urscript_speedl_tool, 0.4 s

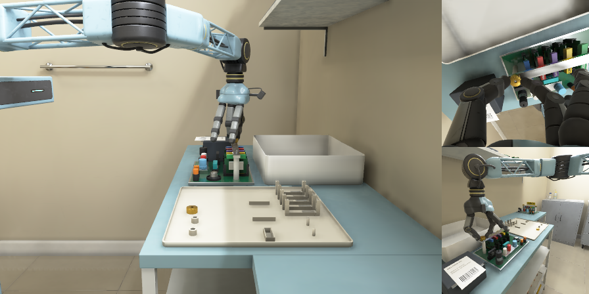R 47 207 1230, 0 100 0, -35 0 -94, 19, tips 0 -22 176, 30 116 163, 0 20 178, -30 118 163. Camera 321, 0 20 98, 100 0 0

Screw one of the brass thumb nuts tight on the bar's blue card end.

speedl(in_tool([-0.001, 0.000, 0.000, 0.00, 0.01, 1.53]), a=5)
rq_move(247)
set_thumb([0.000, 0.003, -0.001])
set_index([0.000, -0.025, 0.016])
set_middle([0.000, 0.000, 0.000])
set_ring([0.000, -0.025, 0.016])
